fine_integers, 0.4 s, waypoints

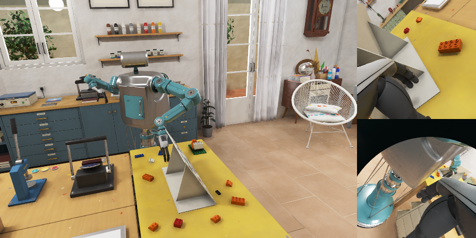R 102 -398 291, 1 0 -100, 0 100 0, 96, tips 15 -12 123, 21 106 124, 4 106 125. L 388 450 67, 0 0 -100, -65 -76 0, 76, tips 15 -1 124, 21 -92 125, 4 -92 125. Base. Camera 1419 1199 756, -81 -49 -33, -50 86 -5
10224,-39833,29061,-11,31358,-4,9600,1508,-1200,12308,2116,10566,12424,408,10621,12531,38813,44966,6725,29416,-10935,41,7641,1513,-80,12444,2093,-9231,12515,358,-9210,12487,0,0,0

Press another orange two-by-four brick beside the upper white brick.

10229,-39839,29046,-10,31357,-1,9600,1501,-1190,12311,2123,10560,12426,403,10617,12532,52624,44072,5485,31291,-3294,-11,7628,1520,-89,12447,2066,-9212,12503,360,-9231,12488,-21,14,-1
